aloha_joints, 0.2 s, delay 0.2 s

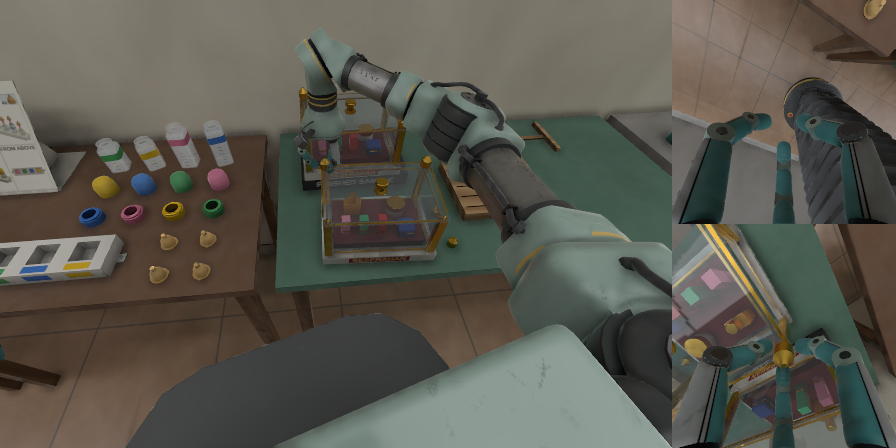R joints 80 23 -72 62 -146 121 164, 623 -190 172, 0 0 -100, 98 20 0, 31, tips 0 -23 146, 20 12 146, -21 11 147. L joints 122 78 -106 138 -114 116 -27, 299 345 272, 0 0 -100, 67 -74 0, 34, tips 0 25 146, 21 -13 147, -22 -13 147. Torso joints 407. Base. Camera 94 -25 635, 58 -21 -79, -34 -94 0
[2.121, 1.367, -1.858, 2.414, -1.991, 2.032, -0.469, 0.24, 0.000, 0.025, 0.146, 0.021, -0.013, 0.147, -0.022, -0.013, 0.147, 1.397, 0.404, -1.265, 1.091, -2.544, 2.107, 2.861, 0.22, 0.000, -0.023, 0.146, 0.020, 0.012, 0.146, -0.021, 0.011, 0.147, 0.407, 0.000, 0.000, 0.000]

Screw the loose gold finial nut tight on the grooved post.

[2.121, 1.367, -1.858, 2.414, -1.991, 2.032, -0.469, 0.24, 0.000, 0.025, 0.146, 0.021, -0.013, 0.147, -0.022, -0.013, 0.147, 1.425, 0.410, -1.326, 1.091, -2.473, 2.065, 2.542, 0.23, 0.000, -0.024, 0.146, 0.021, 0.012, 0.146, -0.022, 0.011, 0.147, 0.407, 0.000, 0.000, 0.000]
